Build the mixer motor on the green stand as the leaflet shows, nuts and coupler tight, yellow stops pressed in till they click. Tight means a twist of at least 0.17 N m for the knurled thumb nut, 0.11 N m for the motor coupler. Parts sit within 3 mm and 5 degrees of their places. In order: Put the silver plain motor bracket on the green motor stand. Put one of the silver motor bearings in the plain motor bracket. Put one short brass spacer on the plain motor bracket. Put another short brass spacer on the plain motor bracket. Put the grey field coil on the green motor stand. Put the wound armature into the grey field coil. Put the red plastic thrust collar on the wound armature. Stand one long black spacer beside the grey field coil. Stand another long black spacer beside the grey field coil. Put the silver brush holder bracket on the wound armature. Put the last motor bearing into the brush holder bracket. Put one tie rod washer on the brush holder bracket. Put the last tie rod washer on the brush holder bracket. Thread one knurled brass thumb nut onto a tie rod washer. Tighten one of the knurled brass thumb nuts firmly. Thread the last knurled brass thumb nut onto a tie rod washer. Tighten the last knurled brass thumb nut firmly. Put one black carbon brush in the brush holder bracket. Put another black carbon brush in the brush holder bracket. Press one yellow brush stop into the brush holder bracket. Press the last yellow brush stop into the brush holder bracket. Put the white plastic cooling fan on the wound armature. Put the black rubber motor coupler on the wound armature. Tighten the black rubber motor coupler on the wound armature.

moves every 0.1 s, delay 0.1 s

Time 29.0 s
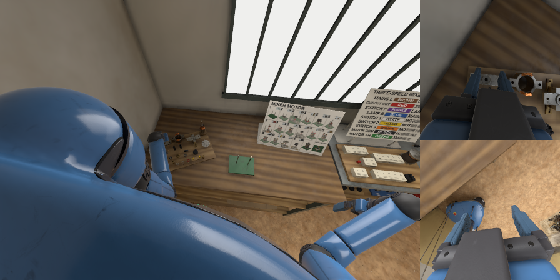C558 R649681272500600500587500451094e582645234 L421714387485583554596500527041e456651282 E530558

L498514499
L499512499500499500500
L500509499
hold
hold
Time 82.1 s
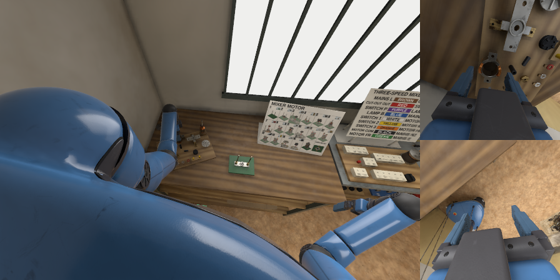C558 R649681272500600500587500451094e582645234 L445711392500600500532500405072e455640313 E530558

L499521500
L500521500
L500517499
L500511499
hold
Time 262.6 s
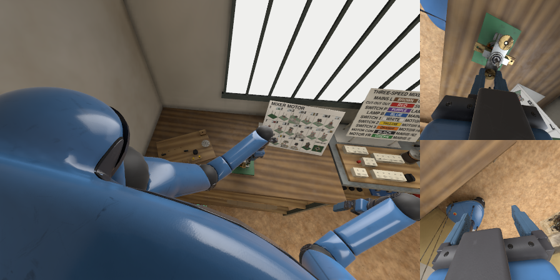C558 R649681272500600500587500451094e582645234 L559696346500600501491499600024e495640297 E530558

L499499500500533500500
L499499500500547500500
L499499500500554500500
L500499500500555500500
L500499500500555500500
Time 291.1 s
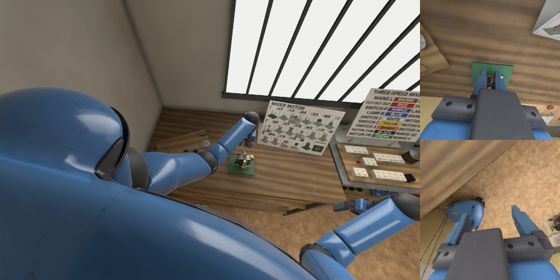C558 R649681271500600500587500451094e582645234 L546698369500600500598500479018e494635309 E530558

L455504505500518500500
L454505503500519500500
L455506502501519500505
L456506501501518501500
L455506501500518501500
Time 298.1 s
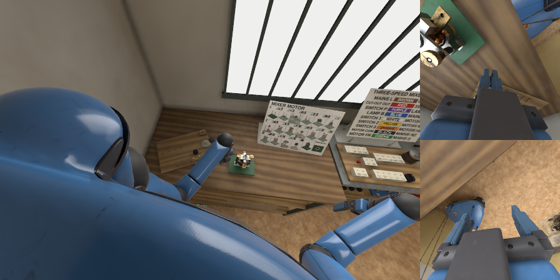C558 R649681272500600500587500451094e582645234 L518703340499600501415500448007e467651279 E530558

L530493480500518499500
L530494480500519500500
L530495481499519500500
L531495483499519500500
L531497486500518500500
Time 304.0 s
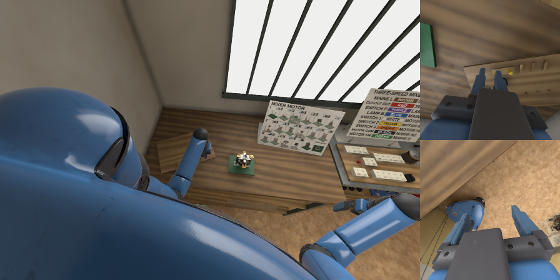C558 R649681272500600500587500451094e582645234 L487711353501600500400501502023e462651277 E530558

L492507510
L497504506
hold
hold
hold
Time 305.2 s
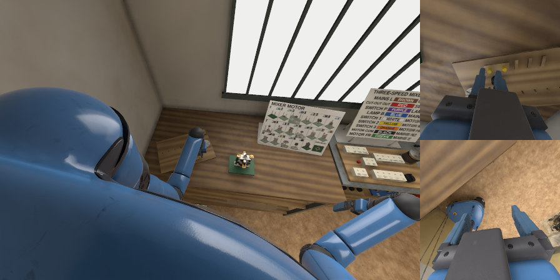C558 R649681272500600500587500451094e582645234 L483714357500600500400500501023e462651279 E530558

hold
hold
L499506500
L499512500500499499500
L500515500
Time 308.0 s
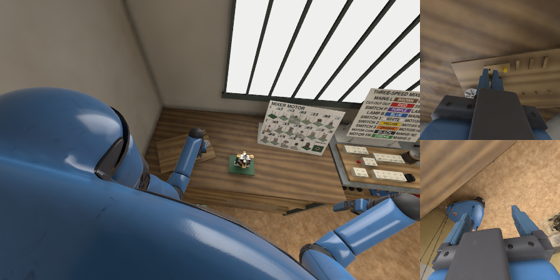C558 R649681272500600500587500451094e582645234 L483716357501600500400501500010e462651280 E530558

L523486487
L536485489500502500500
L545485489
L549486489500502500500
L550487488
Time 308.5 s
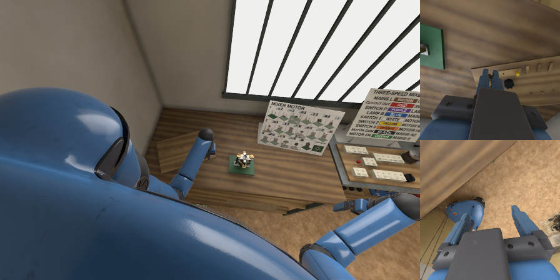C558 R649681272500600500587500451094e582645234 L498708351500600500400500503010e464651278 E530558

L550487485499502499500
L549486482499502499500
L547487480500502500500
L546487478500502500500
L543488477
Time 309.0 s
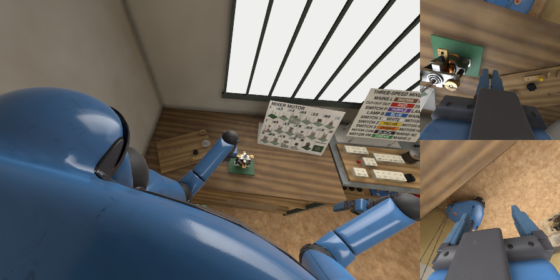C558 R649681272500600500587500451094e582645234 L525701342500600501400500506010e472650283 E530558

L538491478499501499500
L532493481499502499500
L526497488
L521502495500501500500
L514505503
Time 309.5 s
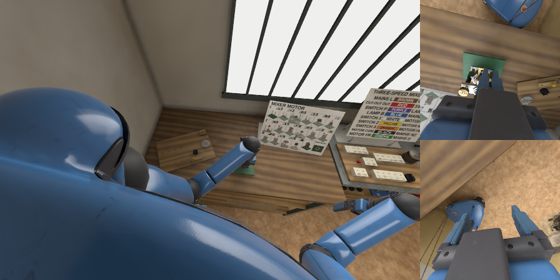C558 R649681272500600500587500451094e582645234 L544697332500600500400500509010e480648285 E530558

L506506507
L502504506
hold
hold
hold
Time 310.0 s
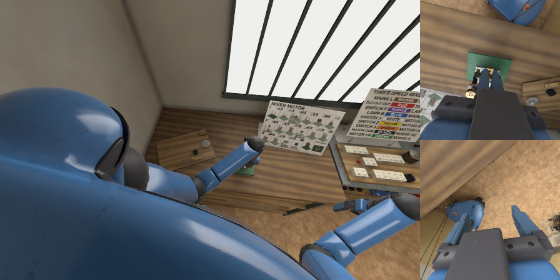C558 R649681272500600500587500451094e582645234 L548699334500600500400500509010e484647287 E530558

hold
hold
hold
L500505500
L500510500
L499510500
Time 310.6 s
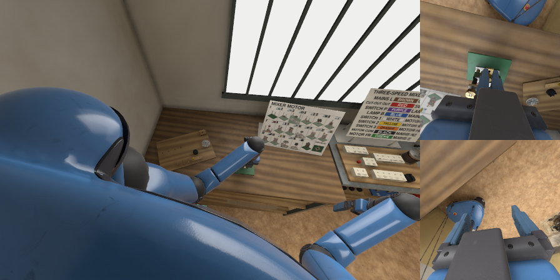C558 R649681272500600500587500451094e582645234 L548700334500600500400500509010e484647287 E530558

L500507500
L500504500
hold
hold
L500501500
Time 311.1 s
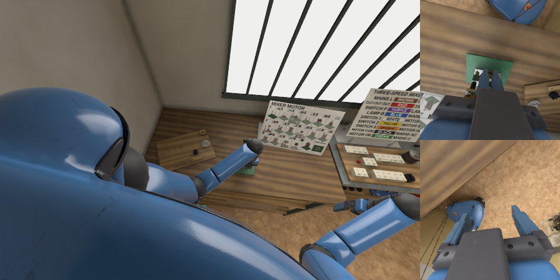C558 R649681272500600500587500451094e582645234 L548704334500600500400500509010e484647287 E530558

L500503499
L500503500
L500503500
hold
hold
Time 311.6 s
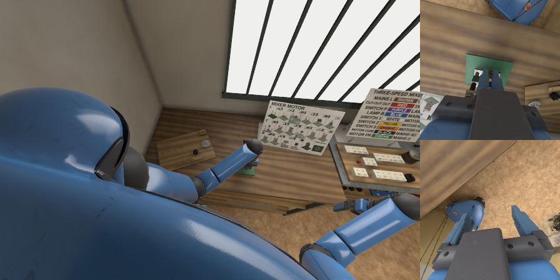C558 R649681272500600500587500451094e582645234 L549705334500600500400500509010e484647288 E530558

hold
L500500500
L500499500
hold
hold
hold
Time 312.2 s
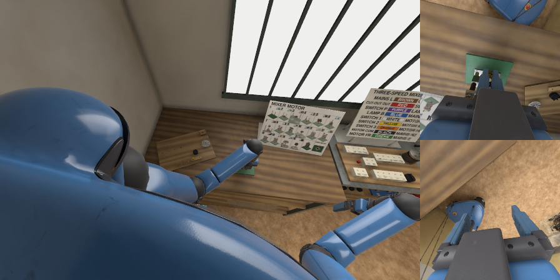C558 R649681272500600500587500451094e582645234 L548704334500600500400500509010e484647287 E530558

L500499500500501500514
L500499500500501500510
hold
hold
hold
hold
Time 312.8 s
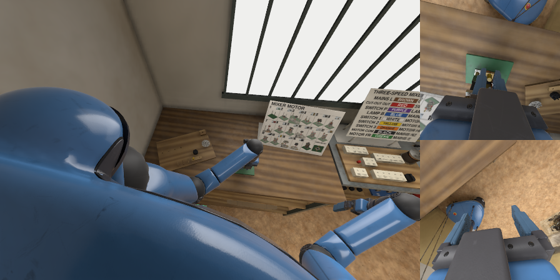C558 R649681272500600500587500451094e582645234 L549704334500600500401500510020e484647287 E530558

hold
hold
L499490500
L499480500500499500500
L497476500500496500500
L493478501500492500500
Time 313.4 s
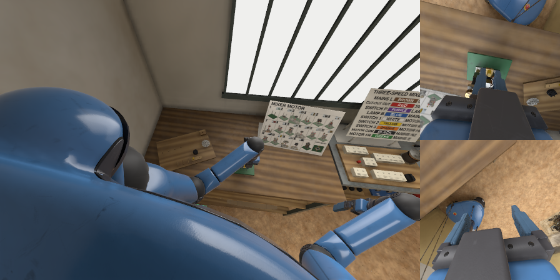C558 R649681272500600500587500451094e582645234 L548697334500600500400500508020e483647287 E530558

L487484504500487500500
L482491507500483500500
L478498508500482500500
L476503508500482500505
L477504508500482500500
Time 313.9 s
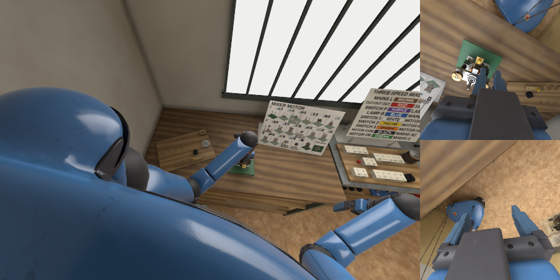C558 R649681272500600500587500451094e582645234 L539693337500600500402501481020e479648286 E530558

L477505508500482501500
L478506508500482501500
L477506508500483500505
L477506509500483500505
L477507509500482500505
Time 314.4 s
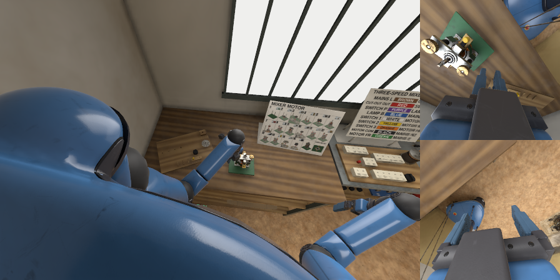C558 R649681272500600500587500451094e582645234 L525697342500600500416500446025e472650283 E530558

L478507508500482500497
L478506508500482500500
L478507508500482500500
L477507509500482501500
L478507509500482501500
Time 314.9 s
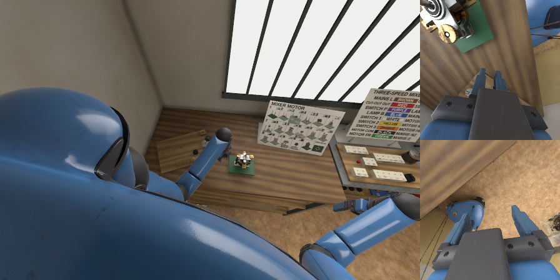C558 R649681272500600500587500451094e582645234 L514700346501600500437500423022e468650281 E530558

L478507509500482500500
L477507508500482500504
L477507508500483500500
L478507508501483500500
L478506508501482501500
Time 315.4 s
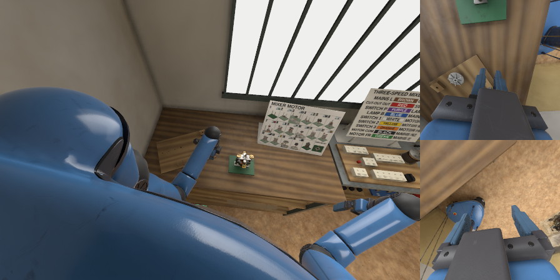C558 R649681272500600500587500451094e582645234 L502704351501600500466500406025e465651280 E530558

L477506508500482501497
L477507508500482500500
L477507507500482500500
L478507506500482500500
L477508506500482500500
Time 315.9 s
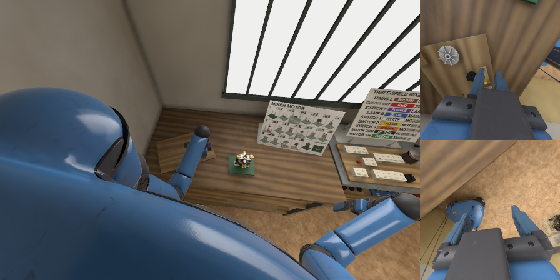C558 R649681272500600500587500451094e582645234 L489708355500600500500500400023e463651279 E530558

L477508505500483501500
L478508503500483501500
L479509501500483500500
L483508500501487500500
L488506499501491500500
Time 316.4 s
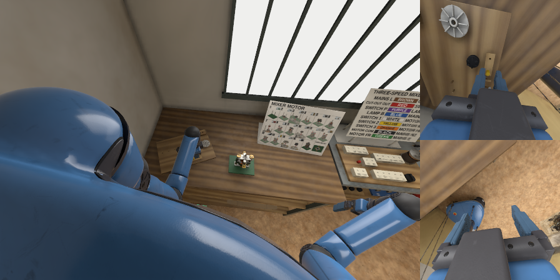C558 R649681272500600500587500451094e582645234 L477713356501600500533500405023e462651278 E530558

L494504499
hold
hold
hold
hold
L499506499499500501500
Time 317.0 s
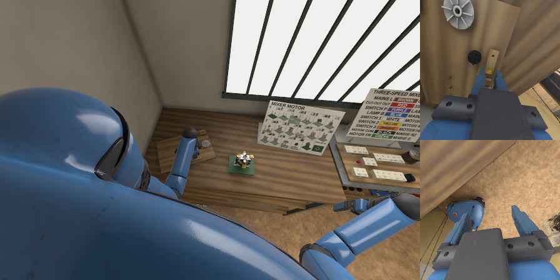C558 R649681272500600500587500451094e582645234 L475714356500600500538500407023e461651277 E530558

L499512499
L500515500
L500515500
L500512500
L500508500
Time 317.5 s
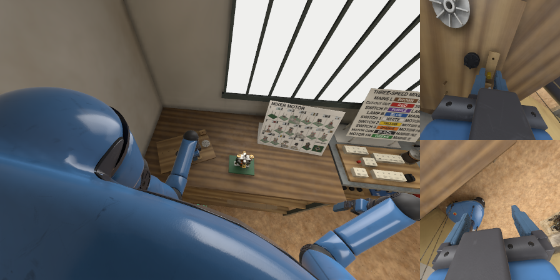C558 R649681272500600500587500451094e582645234 L475721356500600499538500407023e461651278 E530558

L500504500
hold
hold
L499500500500500500477
hold
hold
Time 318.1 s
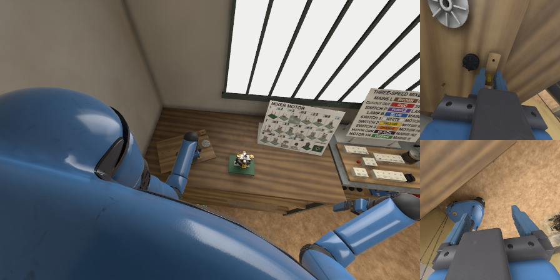C558 R649681272500600500587500451094e582645234 L475723356500600500538500407023e462651279 E530558

hold
hold
hold
L500498500
L500491500
L500484500
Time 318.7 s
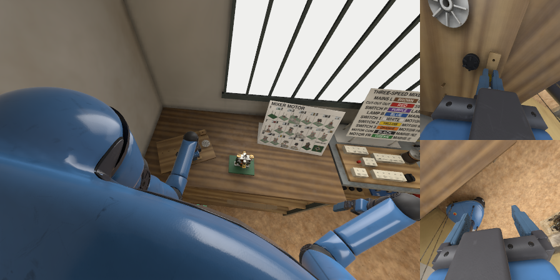C558 R649681272500600500587500451094e582645234 L475723356500600500538500407010e462651279 E530558

L500483500
L500486499
L500492499
L500497500
hold
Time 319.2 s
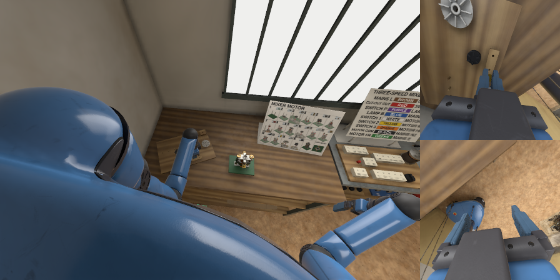C558 R649681272500600500587500451094e582645234 L475715356500600500538500407010e461651278 E530558

hold
L507495502500497500500
L516489505500493500500
L527484508500488500500
L536482508500485500500
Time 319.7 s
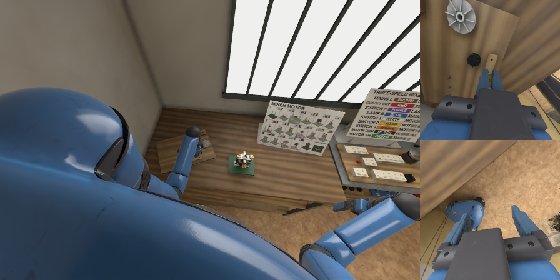C558 R649681272500600500587500451094e582645234 L480712358499600500545500411010e462651279 E530558

L542482506500483500500
L545484504500482499500
L545485502500482499500
L545486500500482499500
L546487499500482500500
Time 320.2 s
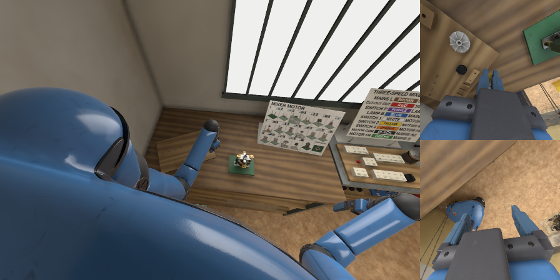C558 R649681272500600500587500451094e582645234 L503703360499600500571500430010e468649288 E530558

L546487499500482500500
L546487499500482499500
L546488499500481499500
L546488499500482499500
L545488500500482499500
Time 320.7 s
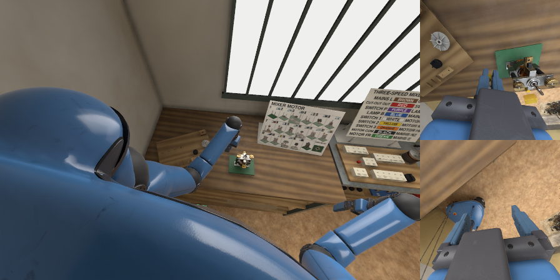C558 R649681272500600500587500451094e582645234 L529696360499600500591501459010e479646296 E530558

L542491500500483500500
L538496500500485500500
L530503500500487499500
L522510500500490499500
L512513500500494499500
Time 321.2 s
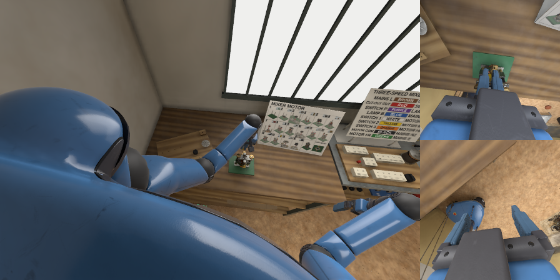C558 R649681272500600500587500451094e582645234 L549695360499600500599501486010e492639303 E530558

L504512500
L500507500500499500500
hold
hold
hold
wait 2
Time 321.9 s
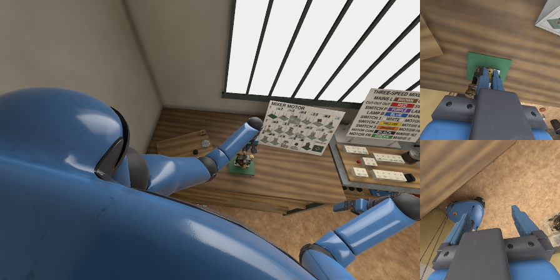C558 R649681272500600500587500451094e582645234 L551699361500600500600500490010e494637305 E530558

hold
L500505500501500499500
L500510499
L500510499
L500507500
hold
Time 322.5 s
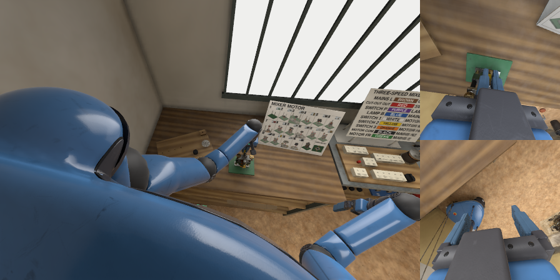C558 R649681272500600500587500451094e582645234 L551703360500600500600500490010e494638304 E530558

L500501500
hold
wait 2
L500501500
L500503500
L500503500
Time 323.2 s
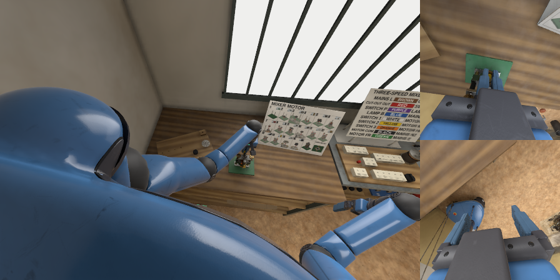C558 R649681272500600500587500451094e582645234 L551704361500600500600500490010e494638304 E530558

L500503500
hold
hold
hold
L500501500
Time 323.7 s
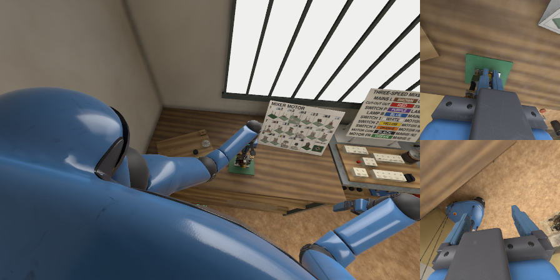C558 R649681272500600500587500451094e582645234 L551704361500600500600500490010e495637305 E530558

L500500500
L500499500
L500498500
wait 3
L500498500500500500515
L500498500500500500510
hold
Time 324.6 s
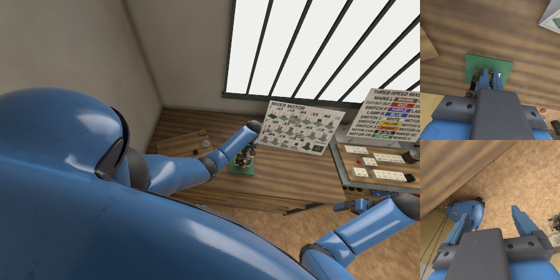C558 R649681272500600500587500451094e582645234 L551704360500600500600500490010e494638304 E530558

hold
hold
hold
hold
hold
L501494508
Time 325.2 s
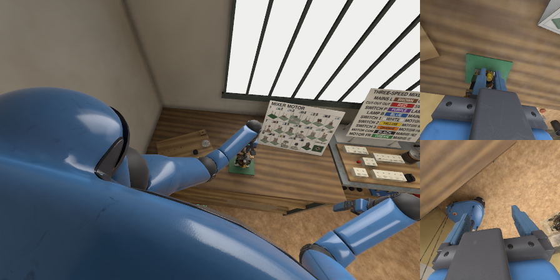C558 R649681272500600500587500451094e582645234 L551704361500600500600500490020e494638304 E530558

L501488517500501500505
L498486522500502500500
L491489523500503500516
L479495522500505500500
L468503519500507500529
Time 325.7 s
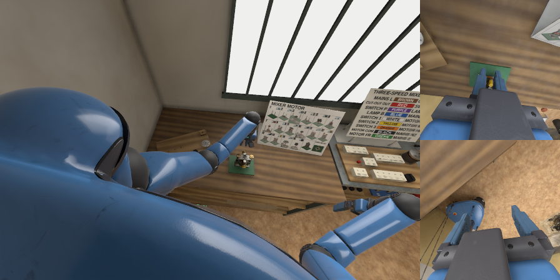C558 R649681272500600500587500451094e582645234 L548699371500600500599500487024e496634310 E530558

L458509516500508500500
L452511516500509500517
L450513515500510500500
L450514515500510501506
L451514515500509501500
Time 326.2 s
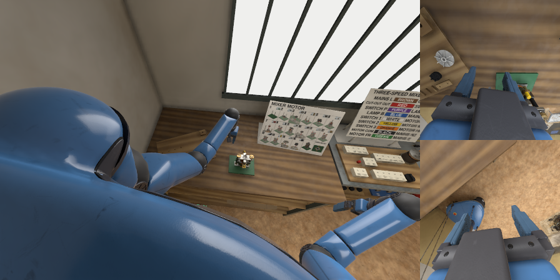C558 R649681272500600500587500451094e582645234 L524704379501600500595499470068e485638311 E530558

L452513515501509500500
L454513512501509500500
L458513509500508501500
L465512505500507501500
L472512500500506500500
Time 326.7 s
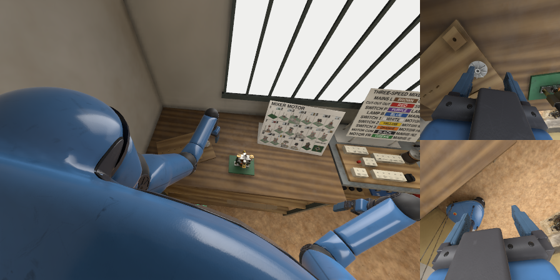C558 R649681272500600500587500451094e582645234 L499712386500600500589500455068e475641311 E530558

L481510496500504500500
L489507495
L495503497
hold
L500500500
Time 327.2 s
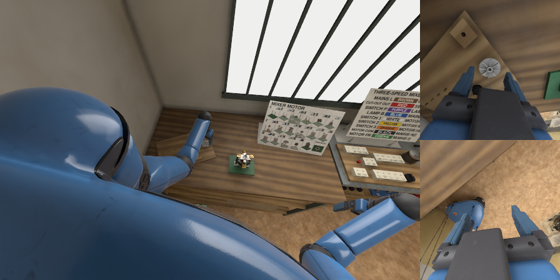C558 R649681272500600500587500451094e582645234 L492716384500600500587500450068e471642308 E530558

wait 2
L500506500500497501500
L500513500500494501500
L500516499500495500500
L500516500
L500513500
